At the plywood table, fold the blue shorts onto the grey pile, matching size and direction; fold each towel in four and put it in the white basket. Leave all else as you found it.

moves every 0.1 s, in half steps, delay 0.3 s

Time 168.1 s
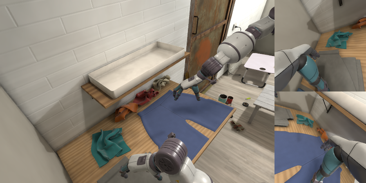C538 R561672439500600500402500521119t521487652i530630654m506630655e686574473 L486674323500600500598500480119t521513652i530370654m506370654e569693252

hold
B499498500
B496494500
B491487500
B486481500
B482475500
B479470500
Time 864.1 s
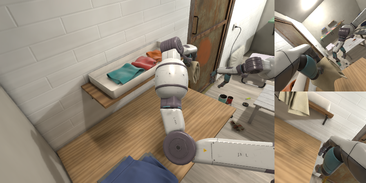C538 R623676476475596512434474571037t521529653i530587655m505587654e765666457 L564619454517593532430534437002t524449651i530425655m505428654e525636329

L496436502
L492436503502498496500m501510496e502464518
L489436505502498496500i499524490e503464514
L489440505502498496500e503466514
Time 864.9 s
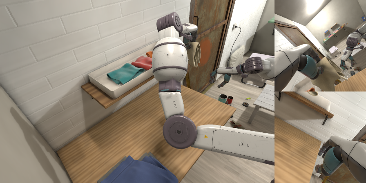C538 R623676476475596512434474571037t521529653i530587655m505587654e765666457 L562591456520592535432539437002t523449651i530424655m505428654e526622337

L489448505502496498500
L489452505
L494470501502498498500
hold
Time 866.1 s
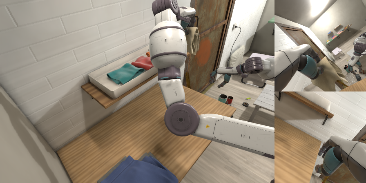C538 R623676476475596512434474571037t521529653i530587655m505587654e765667457 L558573458521590538435542437002t523449651i530424655m505429654e528612343

hold
hold
B501500500
B508502500
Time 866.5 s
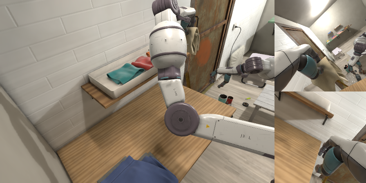C538 R623676476475596512434474571037t521529653i530587655m505587654e765667457 L558573458521590538435542437002t523449651i530424655m505429654e528612343

B521505500
B537509500
B549513499
B557515499
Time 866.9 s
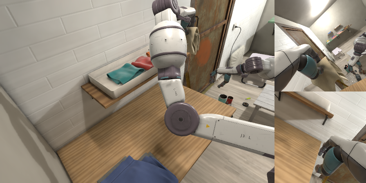C538 R623676477474596512434474570037t521529653i530587655m505587654e764667458 L558572458521590538435542437002t523449651i530424655m505429654e527612344

B559515499
B556514500
B547512500
B535508500
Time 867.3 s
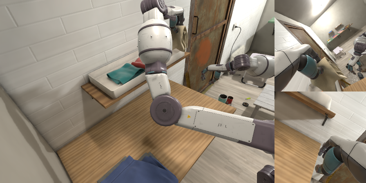C538 R609677490475596512434474571037t521529653i530587655m505587654e750667470 L543573472521590538435542437002t523449651i530424655m505429654e513612357

B520505500
L509492493
hold
hold
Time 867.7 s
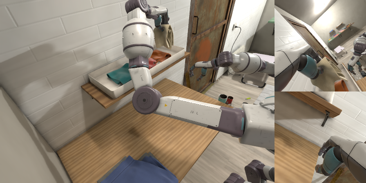C538 R593677505475596512434474571037t521529653i530587655m505587654e735667485 L527573487522590538435542437002t523449651i530424655m505429654e498612371

hold
hold
hold
hold
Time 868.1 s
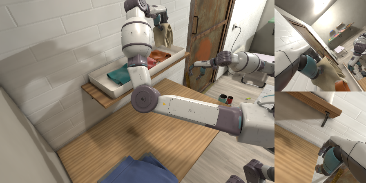C538 R593676505475596512434474571037t521529653i530587655m505587654e734667486 L528572486521590538435542437002t523448651i530424655m505429654e497612372

hold
hold
hold
hold
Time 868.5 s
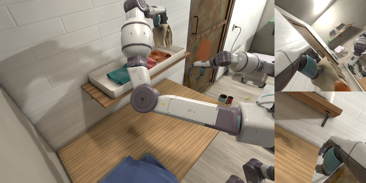C538 R592677506475596512434474571037t521529653i530587655m505587654e734667486 L527573487521590538435542437002t523449651i530424655m505429654e497612372

L481502492
L464500482
L454500477
L452500477
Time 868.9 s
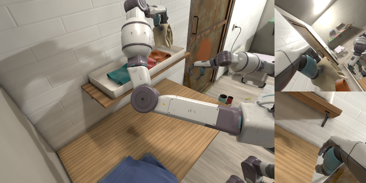C538 R592676506475596512434474571037t521529653i530587655m505587654e734667486 L527572487521590538435542437002t523449651i530424655m505429654e497612372

L452502477
L452502477
L448504476e492494479
L446502474
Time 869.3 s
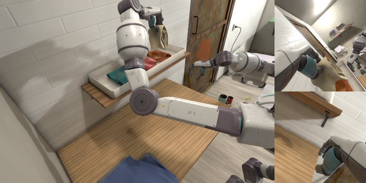C538 R592676505475596512434474571037t521529653i530587655m505587654e734667486 L519573483521590538435542437002t523448651i530424655m505429654e495613369

L445500472
L445502472
L443504472
L443506470
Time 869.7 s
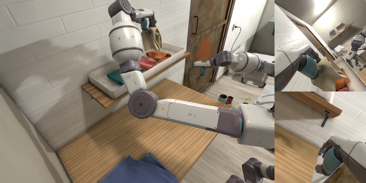C538 R592676506475596512434474571037t521529653i530587655m505587654e734666486 L508573478521590538435542437002t523448651i530424655m505429654e494612365

L445506466
L448506462e493496473
L448508462e493496473
L448508462e492492477
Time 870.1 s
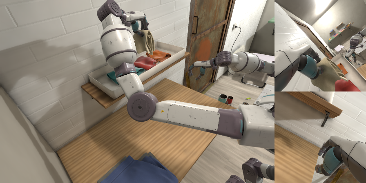C538 R592676506475596512434474571037t521529653i530587655m505587654e734667486 L496574472522590538435543437002t523448651i530424655m505429654e493612362

L451508465
L451508467
L455508467
L457510467
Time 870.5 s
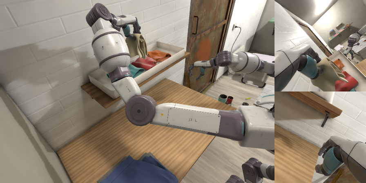C538 R592676506475596512434474571037t521529653i530587655m505587654e734667486 L485575464522590538435543437002t523448651i530424655m505429654e491612357

L461516468
L465522470
L469526471
L471524473
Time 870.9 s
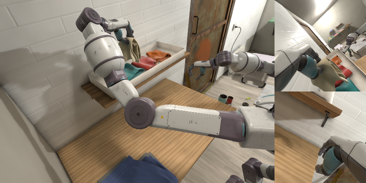C538 R592676506475596512434474571037t521529653i530587655m505587654e734667486 L476577457522590538435543437002t523448651i530424655m505429654e491612353

L482512484
L493504493
hold
hold
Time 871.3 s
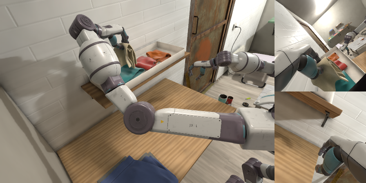C538 R592676506475596512434474571037t521529653i530587655m505587654e734667486 L469582451522590538435542437002t523448651i530424655m505429654e490614349

hold
hold
hold
hold
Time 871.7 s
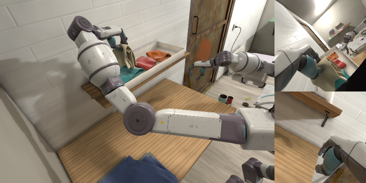C538 R592676506475596512434474571037t521529653i530587655m505587654e734667486 L468583450521590538435542437002t523448651i530424655m505429654e490614349

hold
hold
hold
hold
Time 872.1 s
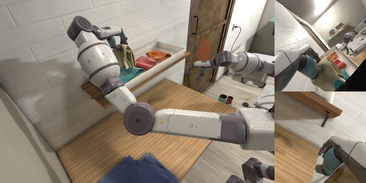C538 R592676506475596512434474571037t521529653i530587655m505587654e734667486 L468583450521590538435542437002t523448651i530424655m505429654e490614349

hold
hold
hold
hold
